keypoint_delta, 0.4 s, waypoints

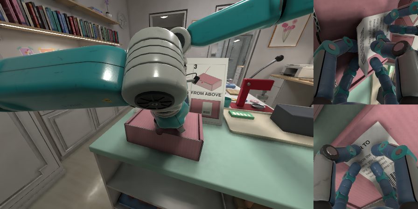R 61 178 337, 0 100 0, -32 0 -95, 24, tips 0 -19 123, 19 0 123, 0 19 123, -19 0 123. L 48 168 267, 23 70 67, -50 -50 70, 22, tips 0 18 123, 19 0 122, 0 -18 123, -17 0 123. Base. Head -6 24. Camera 266, 0 41 91, 100 0 0

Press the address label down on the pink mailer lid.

R501508500501501504498500493t500497502i501500501m500501501r498500501 L498484499499503497495499504t500500500i500500501m500500500r500500500 B500500500
